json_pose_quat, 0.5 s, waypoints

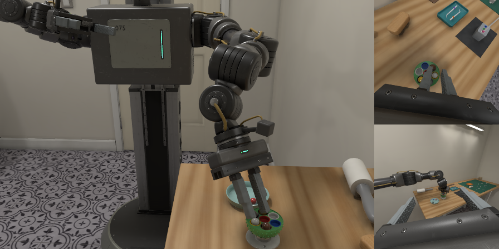R 442 -47 360, 50 86 -7, 85 -47 25, 110. L 792 341 79, 51 32 -80, 54 -84 0, 22. Camera 1322 260 474, -92 -8 -39, -8 100 -2
{"right": {"position": [0.442, -0.047, 0.360], "rotation": [0.263, -0.582, -0.443, -0.629], "gripper": 0.110}, "left": {"position": [0.792, 0.341, 0.079], "rotation": [0.089, -0.910, -0.265, -0.307], "gripper": 0.022}}

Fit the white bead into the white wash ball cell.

{"right": {"position": [0.442, -0.046, 0.360]}, "left": {"position": [0.791, 0.341, 0.064], "rotation": [0.091, -0.908, -0.272, -0.307]}}
